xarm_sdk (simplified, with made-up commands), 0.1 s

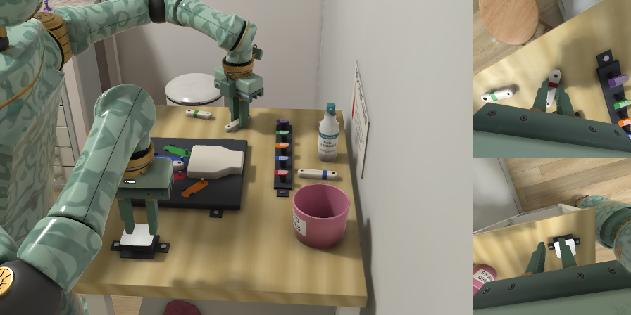R 424 -198 102, 1 1 -100, -100 0 -1, 27. L 546 282 17, 1 0 -100, 77 -64 1, 17. Base. Camera 638 -901 725, -7 82 -57, 100 7 -2
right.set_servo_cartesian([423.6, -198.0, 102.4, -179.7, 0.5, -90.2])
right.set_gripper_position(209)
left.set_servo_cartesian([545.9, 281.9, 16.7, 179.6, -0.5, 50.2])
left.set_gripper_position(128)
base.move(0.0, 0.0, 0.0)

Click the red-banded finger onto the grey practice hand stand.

right.set_servo_cartesian([423.5, -197.9, 102.3, -179.7, 0.5, -90.1])
left.set_servo_cartesian([546.5, 282.0, 19.1, 179.7, -0.5, 50.2])
left.set_gripper_position(74)
base.move(0.0, -0.1, 0.0)
